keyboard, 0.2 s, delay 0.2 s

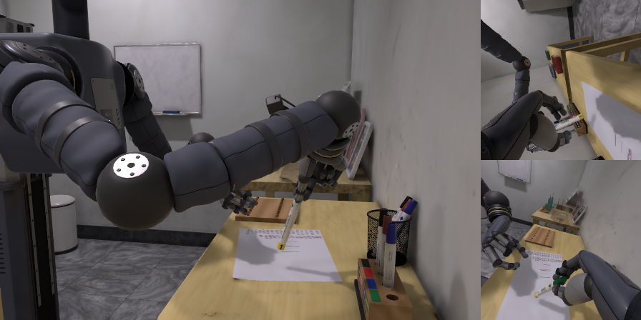R 118 192 759, -28 92 26, 40 -14 90, 5, tips 16 36 124, 25 57 126, 6 56 125, -10 42 56, -22 42 51. L 15 238 853, 81 48 -34, 38 1 92, 29, tips 15 -25 125, 24 -68 125, 6 -68 125, -10 -40 66, -22 -39 60. Base. Camera 354, 0 16 99, 100 0 0

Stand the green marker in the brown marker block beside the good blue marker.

R> d2 r6 s29 k3 e6 l4 x5 L> r1
